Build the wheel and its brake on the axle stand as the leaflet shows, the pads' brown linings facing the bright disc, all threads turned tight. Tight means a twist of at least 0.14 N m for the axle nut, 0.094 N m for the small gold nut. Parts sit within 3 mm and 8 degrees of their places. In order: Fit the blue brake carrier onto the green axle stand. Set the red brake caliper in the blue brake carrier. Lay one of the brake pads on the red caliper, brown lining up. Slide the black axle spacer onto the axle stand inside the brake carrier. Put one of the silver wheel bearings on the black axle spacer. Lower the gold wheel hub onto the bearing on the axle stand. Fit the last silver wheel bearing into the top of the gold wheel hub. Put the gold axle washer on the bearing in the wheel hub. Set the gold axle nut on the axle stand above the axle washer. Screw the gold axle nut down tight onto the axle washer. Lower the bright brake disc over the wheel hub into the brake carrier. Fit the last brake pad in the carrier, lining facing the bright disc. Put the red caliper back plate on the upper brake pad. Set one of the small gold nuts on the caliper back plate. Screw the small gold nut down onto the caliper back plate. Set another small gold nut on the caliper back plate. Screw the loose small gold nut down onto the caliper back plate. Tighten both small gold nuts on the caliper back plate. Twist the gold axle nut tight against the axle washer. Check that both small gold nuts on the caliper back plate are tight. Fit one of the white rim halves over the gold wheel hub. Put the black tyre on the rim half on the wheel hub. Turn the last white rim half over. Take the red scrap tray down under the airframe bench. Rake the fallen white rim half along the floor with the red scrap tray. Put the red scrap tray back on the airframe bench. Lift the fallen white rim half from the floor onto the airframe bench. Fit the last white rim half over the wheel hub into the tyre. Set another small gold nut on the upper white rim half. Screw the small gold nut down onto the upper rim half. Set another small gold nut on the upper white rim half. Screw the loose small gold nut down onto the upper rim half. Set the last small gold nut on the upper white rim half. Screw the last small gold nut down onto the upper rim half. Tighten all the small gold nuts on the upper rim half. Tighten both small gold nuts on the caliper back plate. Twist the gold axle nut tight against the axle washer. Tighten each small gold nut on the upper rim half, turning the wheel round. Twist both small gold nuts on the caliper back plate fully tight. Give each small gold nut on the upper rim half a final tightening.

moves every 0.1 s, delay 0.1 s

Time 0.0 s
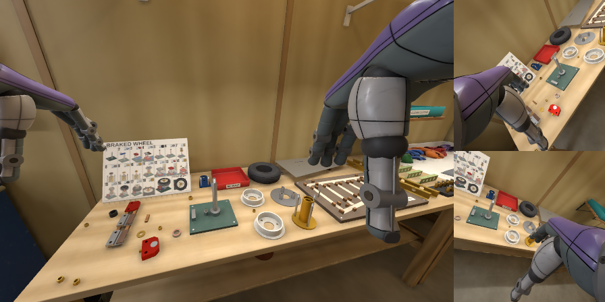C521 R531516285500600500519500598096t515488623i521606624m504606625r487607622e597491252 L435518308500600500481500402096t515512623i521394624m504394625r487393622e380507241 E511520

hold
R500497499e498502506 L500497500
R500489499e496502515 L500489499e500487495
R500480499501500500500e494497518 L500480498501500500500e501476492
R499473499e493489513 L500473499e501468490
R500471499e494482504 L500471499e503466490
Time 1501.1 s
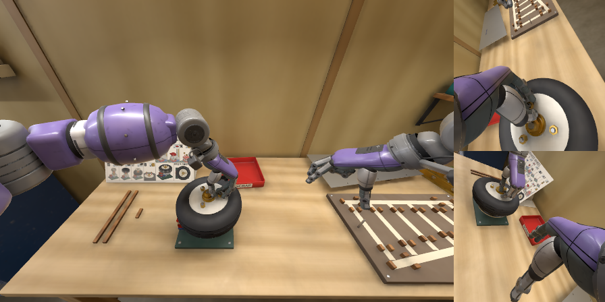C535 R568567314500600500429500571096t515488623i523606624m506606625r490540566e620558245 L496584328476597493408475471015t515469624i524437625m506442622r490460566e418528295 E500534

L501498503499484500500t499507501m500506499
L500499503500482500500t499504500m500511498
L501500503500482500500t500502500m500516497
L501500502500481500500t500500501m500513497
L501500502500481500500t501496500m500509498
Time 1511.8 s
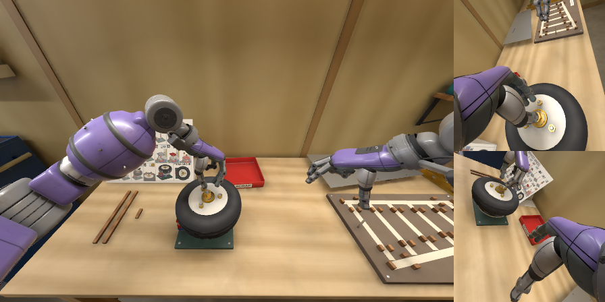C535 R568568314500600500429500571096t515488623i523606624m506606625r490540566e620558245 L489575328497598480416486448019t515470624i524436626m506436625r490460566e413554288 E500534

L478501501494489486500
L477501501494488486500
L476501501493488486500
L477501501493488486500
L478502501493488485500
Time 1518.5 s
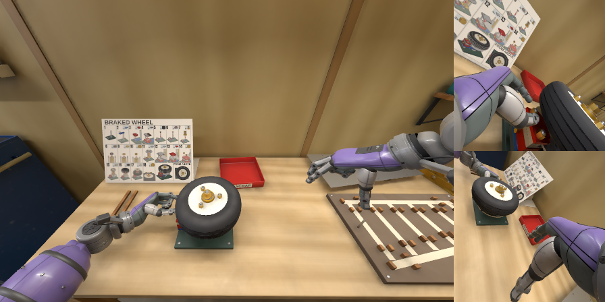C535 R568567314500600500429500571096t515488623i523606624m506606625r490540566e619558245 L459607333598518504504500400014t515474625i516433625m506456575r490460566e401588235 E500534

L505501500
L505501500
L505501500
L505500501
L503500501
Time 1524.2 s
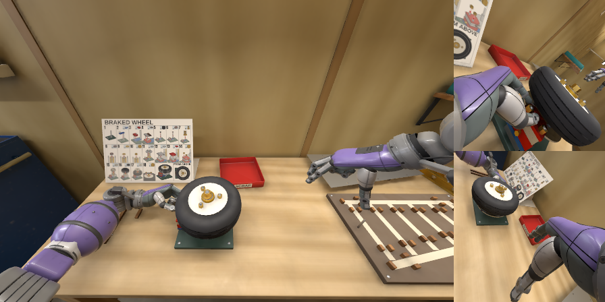C535 R568567314500600500429500571096t515488623i523606624m506606625r490540566e619558245 L463607334585517451450500413013t515473624i515434626m507457571r490460565e412583266 E500534

L500500500500496500500m499500502
L499501499500490500500m499500502
L498501497500485500500
L498500496500482500500
L499499497500482500500
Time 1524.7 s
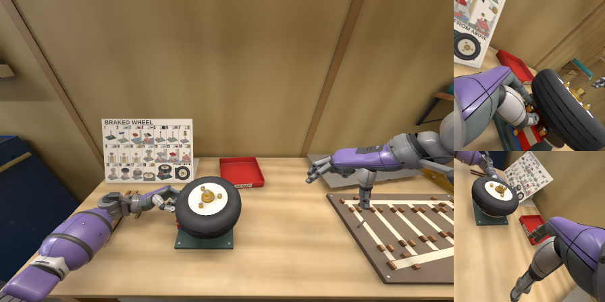C535 R568567314500600500429500571096t515488623i523606624m506606625r490540566e619558245 L463608333592518465464500407013t515473624i515434626m506457574r490460566e409585258 E500534

L500500497500483500500e488504468
L500500498500487500500
L500500498500493500500
hold
hold
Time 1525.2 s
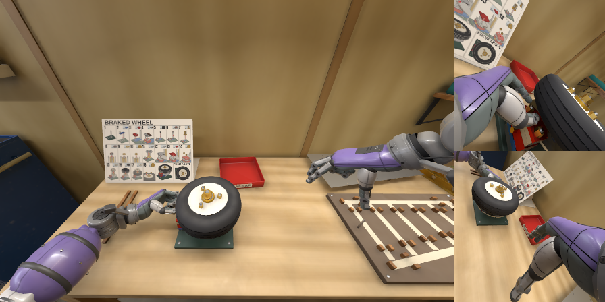C535 R568567314500600500429500571096t515488623i523606624m506606625r490540566e619558245 L463608333597518485485500401013t515473624i515434626m506457574r490460566e403587244 E500534

hold
Lt500496500i501506500
L500500501
Lt500496500i501506499
Lt499496500i500506500
Lt500497500i500505500
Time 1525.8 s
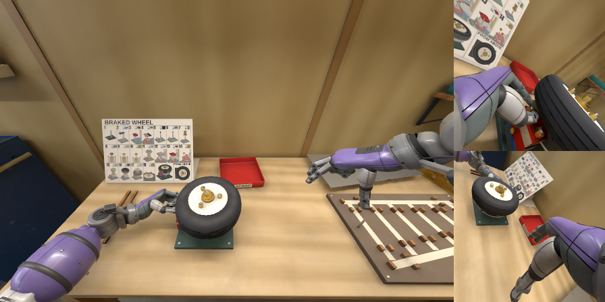C535 R568567314500600500429500571096t515488623i523606624m506606625r490540566e619558245 L463608333597518485485500401006t515469624i516440625m506457574r490460566e403587245 E500534

Lt500496500i500503500
Lt501496499i501505498
Lt501491497i502510496m500500497r500500497
Lt501487495i502514494
Lm501500497r500500497
Lt501487496i502514495m501500497r500500497
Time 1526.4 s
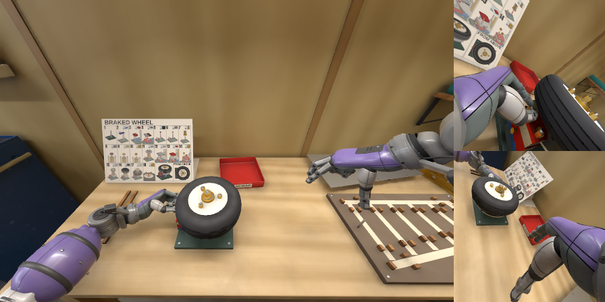C535 R568567314500600500429500571096t515488623i523606624m506606625r490540566e619558245 L463608333597518485485500401002t515466624i516443625m506456572r490460564e403587245 E500534

Lm500500497
Lm500500497r500500497
hold
Lm500500497r500499497
hold
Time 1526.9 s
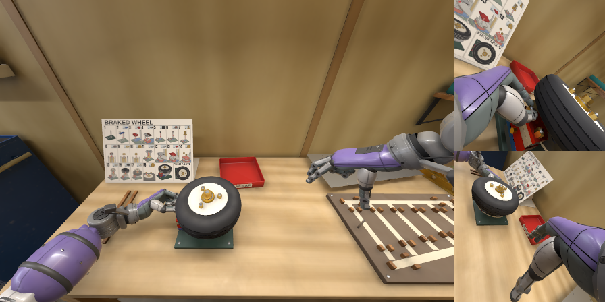C535 R568567314500600500429500571096t515488623i523606624m506606625r490540566e619558245 L463608333597518485485500401002t515466624i516443625m507456568r490460560e403587245 E500534

Lm500500497r500499498
hold
Lm500499498r500499499
Lt502478492i504522490
L500500500500501500500t504468486i507532483
L500500500500503500500t504468485i506532482r500499500
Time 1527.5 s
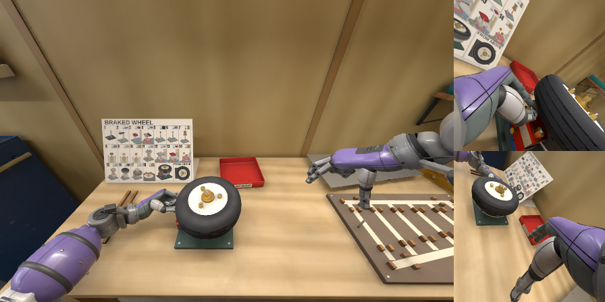C535 R568567314500600500429500571096t515488623i523606624m506606625r490540566e619558245 L463608333597518485485500401001t515465624i517443625m507455564r490458556e403587245 E500534

L500500501500505500500t504471487i505530484m500500499r500499499
L500505501499506500500t503474487
L500505502500509500500t503472486i504523486
L500505502500511501500t499504501i498493503m500501512r500503510
L501505503500512501500i499496503
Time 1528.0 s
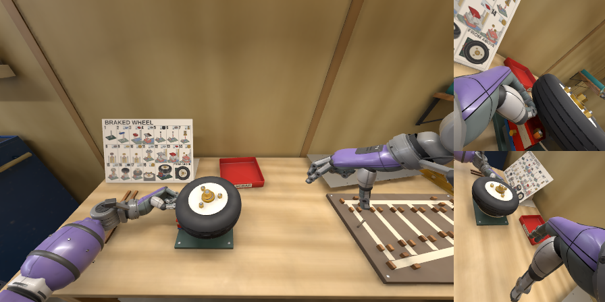C535 R568568314500600500429500571096t515488623i523606624m506606625r490540566e619558245 L463606334595517474473501404000t516461623i518452623m507455563r490457556e405587250 E500534

L501505503499513501500
L502506502499513501500t499496500i499498501
L502505502499513501500t501481494i501509495m500500498r500500499
L502505501500513501500t503469487i504520488m500500497r500500497
L502506501500513501500t504466483i505524484m500500497
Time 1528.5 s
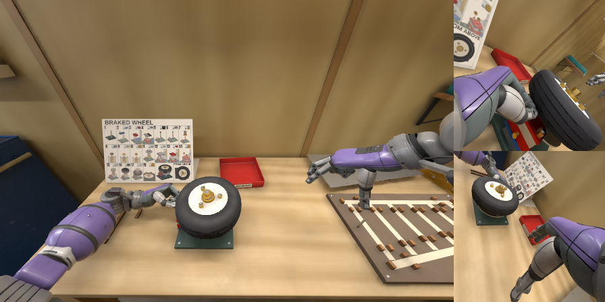C535 R568567314500600500429500571096t515488623i523606624m506606625r490540566e619558245 L463606334587517454453500412000t516463624i518453623m507456573r490460565e410584263 E500534

L501506502500512501500m500500497r500500497
L501505501499509501500t504467483i505524484m500500497r500500497
Lm500500497
L500505500i505525484m500500497r500500497
Lm500500497
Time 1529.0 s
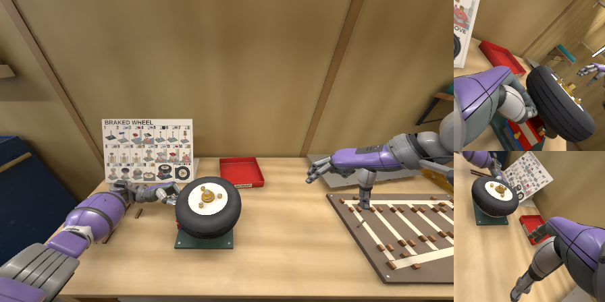C535 R568567314500600500429500571096t515488623i523606624m506606625r490540566e619558245 L463606334579517442441500420000t516462624i518454623m507456568r490460560e417579274 E500534

Lm500500497r500499497
Lt501482494i501509496m500500502r500500502
Lt499500501i499494502m500500506r500501506
L500505500500500501500t499506500i498487502
Lt499510500i497478502m500500505r500500505
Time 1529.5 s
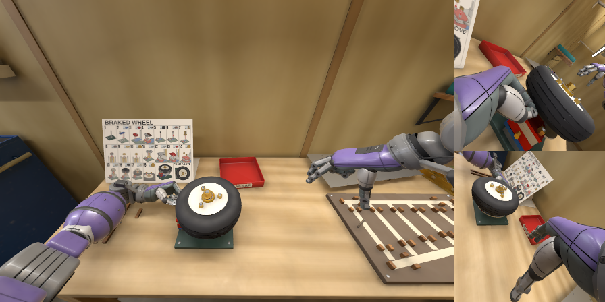C535 R568567314500600500429500571096t515488623i523606624m506606625r490540566e619558245 L463606334579517441441500420000t516464625i517453623m507456570r490460562e417579274 E500534

Li497475502
Lt500505500i497477502
Li499495500
Li500504500
Li501507500
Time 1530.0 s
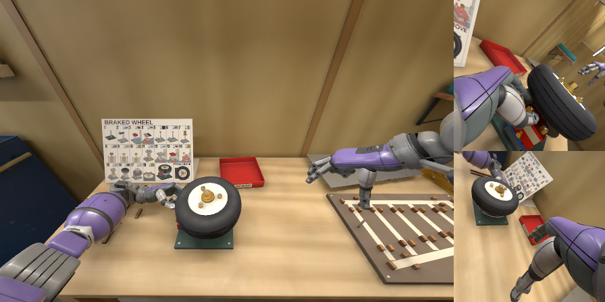C535 R568567314500600500429500571096t515488623i523606624m506606625r490540566e619558245 L463607334579518441441500420016t515473624i514427625m507456574r490460566e417579274 E500534

L500501500
hold
hold
hold
L494499503500498500500
L488498506500494500500
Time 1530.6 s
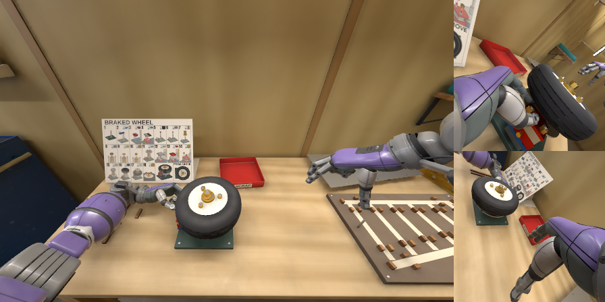C535 R568567314500600500429500571096t515488623i523606624m506606625r490540566e619558245 L463608334579518442441500420013t515473624i515433625m507456574r490460566e417579274 E500534

L484498505500490500500
L484499501500487500500
L487499496500484500500
L490499491500481500500e472510453
L493499487500480499500
